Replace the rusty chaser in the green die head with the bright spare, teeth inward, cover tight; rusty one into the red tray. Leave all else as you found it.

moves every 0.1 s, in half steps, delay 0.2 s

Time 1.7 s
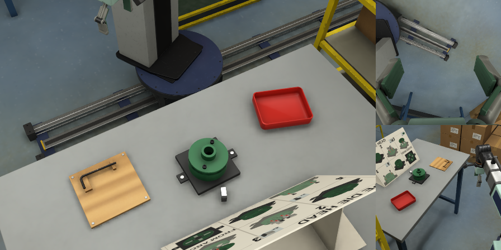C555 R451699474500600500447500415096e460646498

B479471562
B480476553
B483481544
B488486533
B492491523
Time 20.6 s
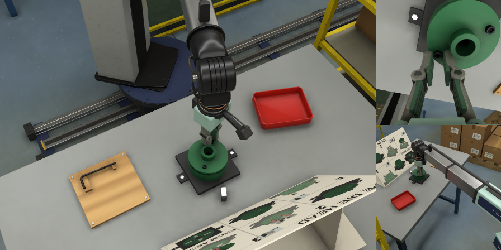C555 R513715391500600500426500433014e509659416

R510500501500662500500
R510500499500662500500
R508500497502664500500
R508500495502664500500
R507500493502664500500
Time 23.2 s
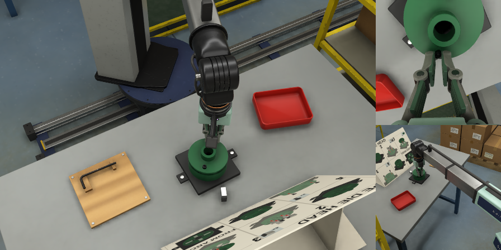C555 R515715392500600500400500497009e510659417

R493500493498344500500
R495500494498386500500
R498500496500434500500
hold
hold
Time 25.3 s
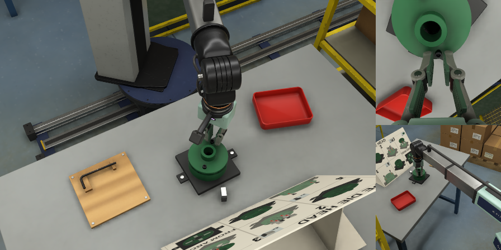C555 R516715392500600500411500546014e511659416

R503500490500654500500
R501500492500614500500
R500500496500566500500
hold
hold
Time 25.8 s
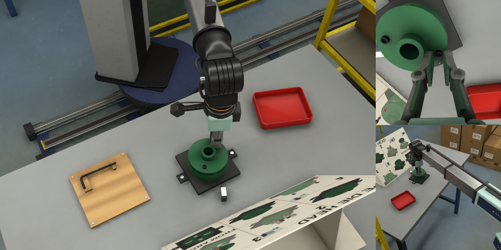C555 R517715390500600500496500600014e512659415

hold
hold
R498500500500494500486
R498500500500480500500
R498500504500438500500
R499500506500394500500
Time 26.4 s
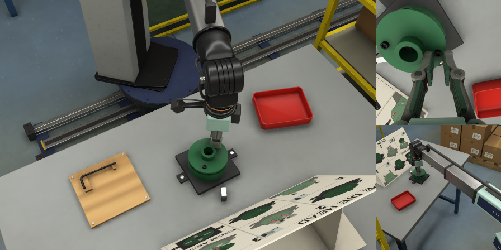C555 R517715390500600500506500600014e512659415

R497500508500360500500
R495500509500344500500
R493500507500340500500
R492500505500338500500
R490500503500338500500
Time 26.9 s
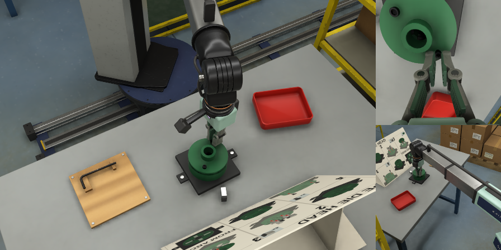C555 R516715391500600500444500583008e512659416

R490500501500338500500
R490500499500336500500
R490500497500336500500
R491500495500336500500
R493500493500346500500
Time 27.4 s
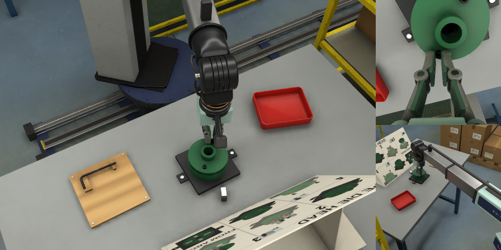C555 R514715392500600500403500475008e510659417

R495500494500388500500
R498500496500434500500
hold
hold
hold
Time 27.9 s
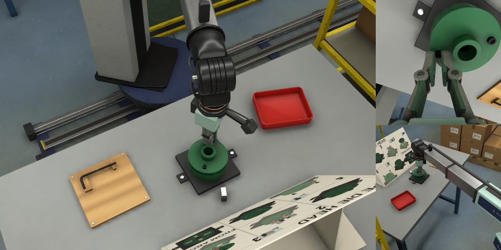C555 R513715391500600501452501412008e509659415

hold
hold
R500500500498508500510
R500500502498522500506
R502500504500562500500
R505502506500606500500
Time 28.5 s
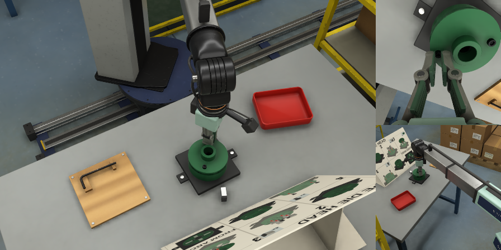C555 R513715391500600500453500412008e509659415

R504502504500640500500
R509500505500656500500
R510500503500660500500
R510500501502662500500
R510500499502662500500
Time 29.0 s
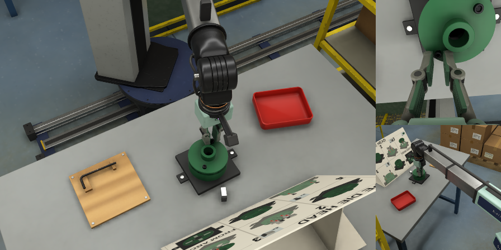C555 R514715392500600500405500470014e510659417

R510500497502662500500
R508500495500664500500
R505500493500664500500
R503500492500664500500
R503500490500654500500
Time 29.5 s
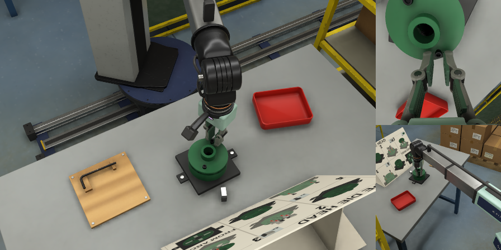C555 R516715391500600500431500572014e512659416

R501500492500612500500
R502500496500564500500
hold
hold
hold
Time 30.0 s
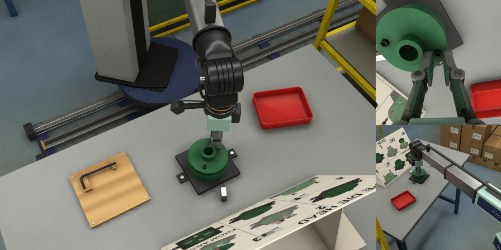C555 R517715390500600500505500600014e512659415

hold
R498500500500494500486
R498500500500480500500
R498500504500440500500
R499500506500396500500
R497500508500362500500
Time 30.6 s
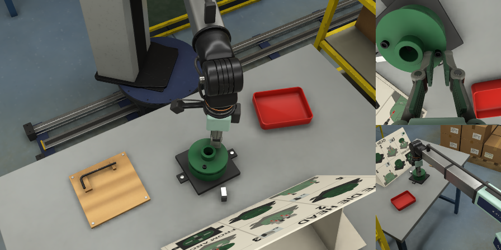C555 R517715390500600500504500600014e512659415

R495500509500344500500
R493500507500338500500
R492500505500338500500
R490500503500338500500
R490500501500338500500
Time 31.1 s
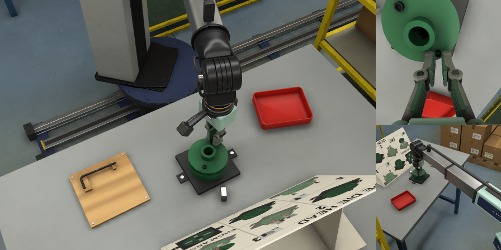C555 R516715391500600500435500576009e511659416

R490500499500336500500
R490500497498336500500
R491500495498336500500
R493500493500346500500
R495500494500388500500
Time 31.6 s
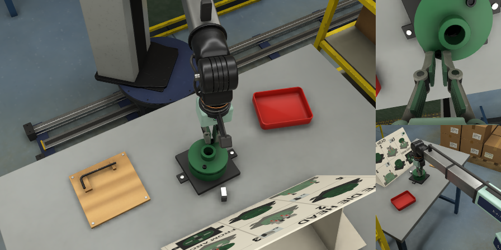C555 R514715392500600500407500464009e510659416

R498500496500436500500
hold
hold
hold
hold
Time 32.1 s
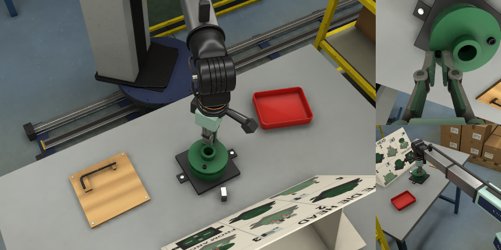C555 R513715391500600500453500412009e509659416

R500500500500506500510
R500500500500520500505
R502500504500560500500
R505500506500604500500
R504500504500640500500
R509500505500656500500
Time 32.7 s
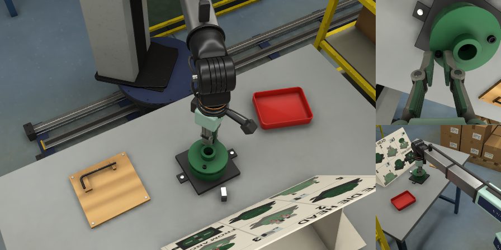C555 R513715391500600500445501417017e509659416

R510500503500660500500
R510500501500662502500
R510500499500662500500
R510500497500664500500
R508500495500664500500
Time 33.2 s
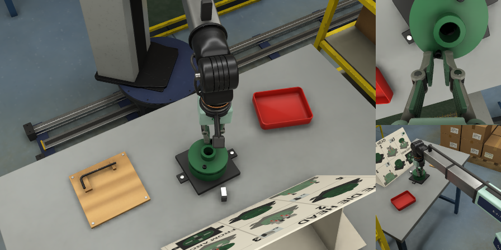C555 R515715392500600500400500492014e510659417

R507500493502664500500
R505500491502662500500
R503500490500654500500
R501500492500614500500
hold
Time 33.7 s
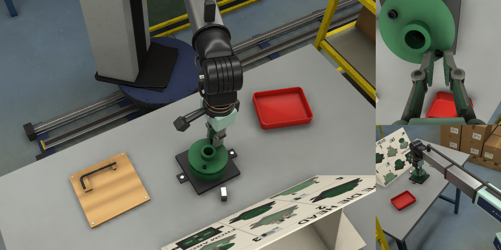C555 R516715391500600500459500591014e512659415

hold
hold
hold
hold
R498500500500494500486
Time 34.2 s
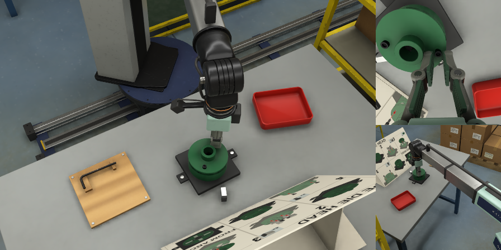C555 R517715390500600500507500600014e512659414

R498500502500480500500
R498500504500438500500
R499500506500394500500
R497500508498360500500
R495500509498346500500
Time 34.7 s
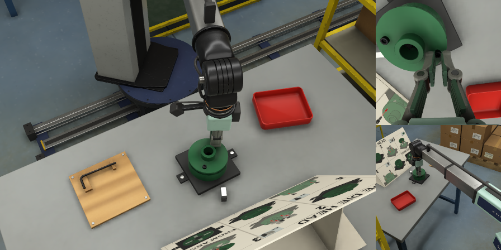C555 R516715390500600500490500599008e512659415

R493500507500340500500
R491500505500338500500
R490500503500338500500
R490500501500338500500
R490500499500336500500
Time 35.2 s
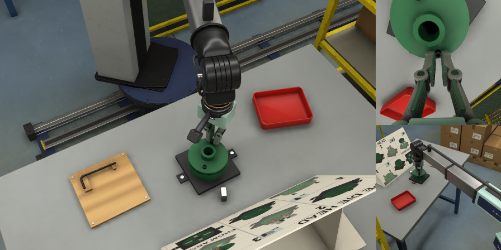C555 R515715392500600500409500540008e511659416

R490500497500336500500
R491500495500336500500
R493500493498346500500
R495500494498386500500
hold
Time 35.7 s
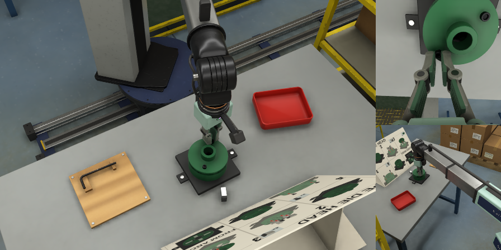C555 R513715391500600501424501435008e509659416

hold
hold
R500500500500498500500
hold
hold
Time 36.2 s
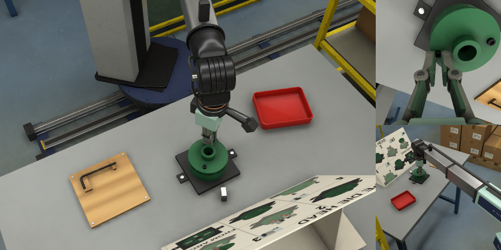C555 R513715391500600500454500411008e509659416

R500500500500506500510
R500500500500520500506
R502500504500562500500
R505502506500606500500
R505502506500640500500
R509500505500656500500
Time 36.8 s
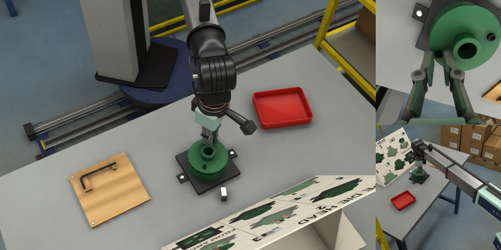C555 R513715391500600500445500417013e509659416

R510500503500660500500
R510500501502662500500
R510500499502662500500
R510500497502664500500
R507500493500664500500
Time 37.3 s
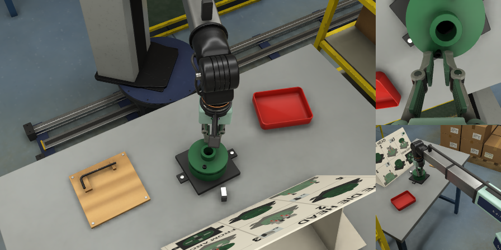C555 R515715392500600500401500514014e510659417

R507500491500664500500
R505500491500662500500
R503500492500654500500
R501500494500612500500
R500500496500566500500
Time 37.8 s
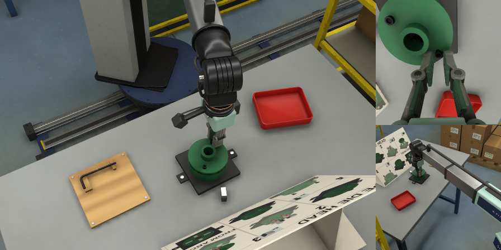C555 R516715391500600500469500595014e512659415

R500500498
hold
hold
hold
hold
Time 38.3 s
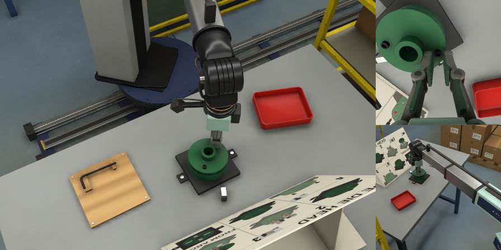C555 R517715390500600500508500600014e512659415

R498500500500492500486
R498500500500480500500
R498500504500438500500
R499500506500394500500
R497500508500360500500
R495500509500346500500
R493500507500340500500
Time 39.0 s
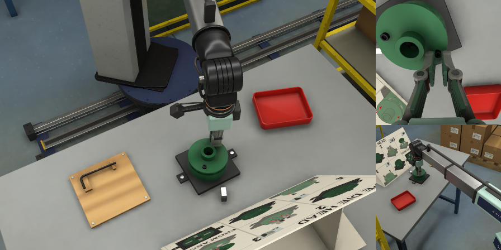C555 R517715390500600500482500598009e512659415

R491500505500338500500
R490500503500338500500
R490500501498338500500
R490500499498336500500
R490500497498336500500
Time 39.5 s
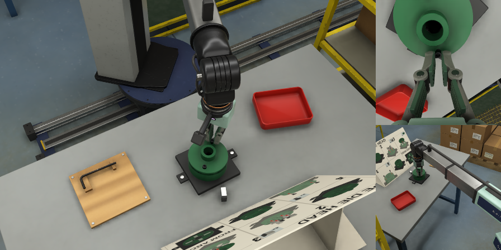C555 R515715392500600500405500530009e511659416

R491500495500336500500
R493500493500346500500
R495500494500386500500
hold
hold
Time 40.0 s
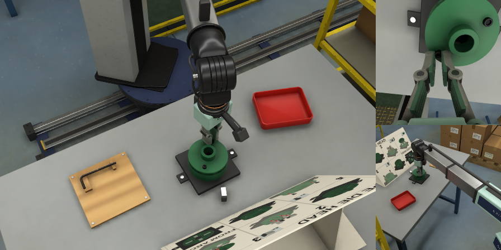C555 R513715391500600500424501435009e509659416

hold
hold
hold
R500500500500506500510
R500500500500520500505
R502500502500562500500
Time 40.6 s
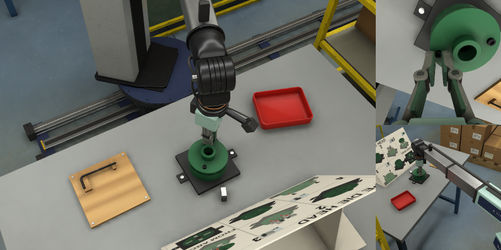C555 R513715391500600500454501411009e509659415

R504500504500606500500
R507500505500640502500
R509500505500654502500
R511500505500660500500
R510500501500662500500
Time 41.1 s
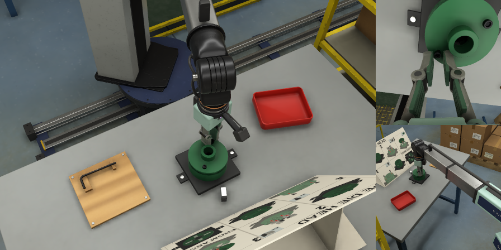C555 R513715391500600500419500441014e509659416

R510500499500662500500
R510500497500662500500
R508500495500664500500
R505500493500664500500
R505500491500664500500
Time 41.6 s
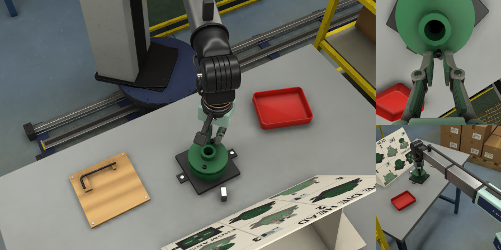C555 R516715392500600500411500546014e511659416

R503500490500654500500
R501500492500614500500
hold
hold
R498500500500508500500
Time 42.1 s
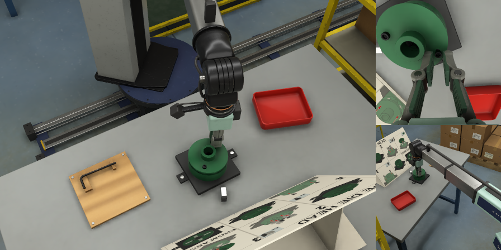C555 R517715390500600500489500599014e512659415

hold
hold
hold
R500500500500494500486
R500500500500480500500
R498500502500438500500
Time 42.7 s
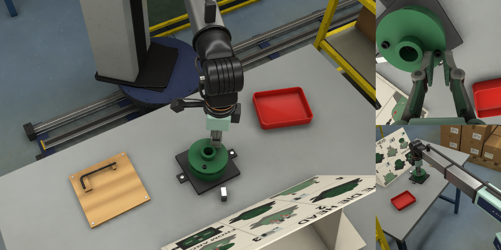C555 R517715390500600500508500600014e512659415

R499500506500394500500
R497500508500360500500
R495500509500346500500
R493500507500340500500
R491500505500338500500
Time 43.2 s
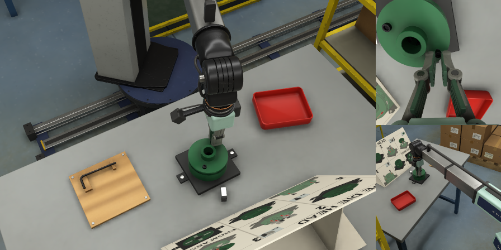C555 R516715391500600500472500596008e512659415

R490500503500336500500
R490500501500336500500
R490500499500338500500
R490500497500338500500
R491500495500338500500
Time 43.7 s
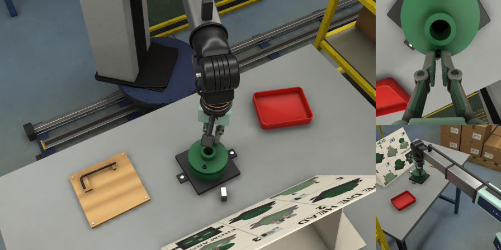C555 R515715392500600500400500508008e510659417

R493500493498344500500
R495500494498386500500
R498500496498434500500
hold
hold
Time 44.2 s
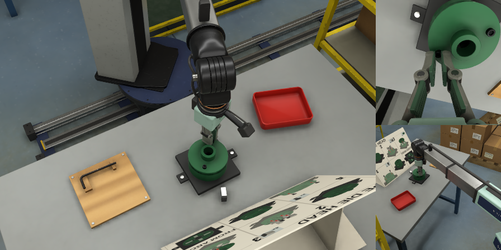C555 R513715391500600500444501417008e509659416

hold
hold
R500500500500506500510
R500500500500520500506
R502500502500556500500
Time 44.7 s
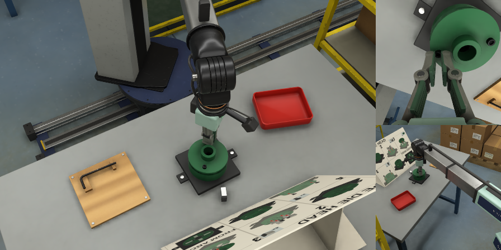C555 R513715391500600500454500411008e509659416

R502502504500592500500
R502502504500620500500
R507500505500632500500
R509500505500638500500
R508500503500638500500
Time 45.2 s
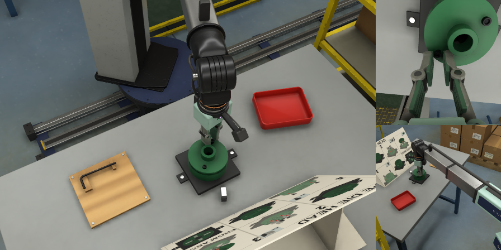C555 R513715391500600500417500444014e509659416

R508500501502640500500
R508500499502638500500
R508500497502640500500
R508500495500640500500
R507500493500640500500
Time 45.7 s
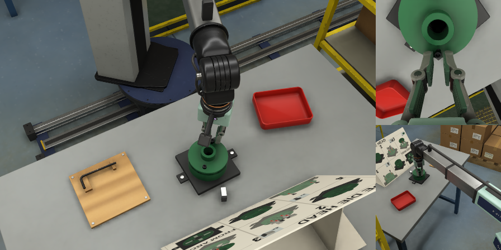C555 R515715392500600500406500534014e511659417

R505500493500632500500
R503500494500596500500
R502500498500556500500
hold
R500500500
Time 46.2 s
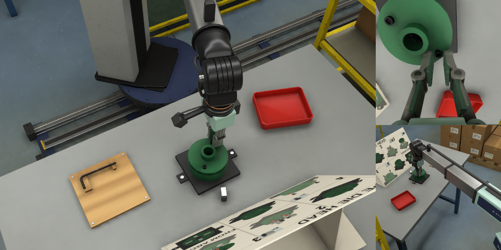C555 R516715391500600500460500592014e512659415

hold
hold
R500500500500492500486
R500500500500480500500
R498500502500446500500
R496500504500408500500
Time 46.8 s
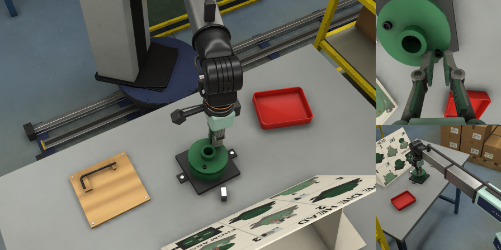C555 R516715391500600500470500595014e512659415

R494500505500380500500
R492500505500366500500
R492500505500364500500
R492500503500362500500
R492500501500362500500
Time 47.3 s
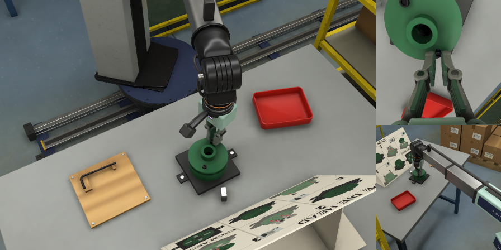C555 R516715392500600500422500562008e511659416

R492500499500360500500
R492500497500360500500
R491500495498360500500
R493500495498362500500
R493500495498368500500
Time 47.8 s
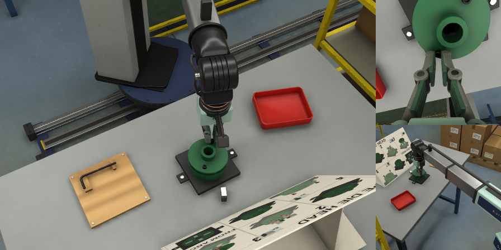C555 R514715392500600501404500472008e510659416

R496500496500404500500
R498500498500444500500
hold
hold
hold
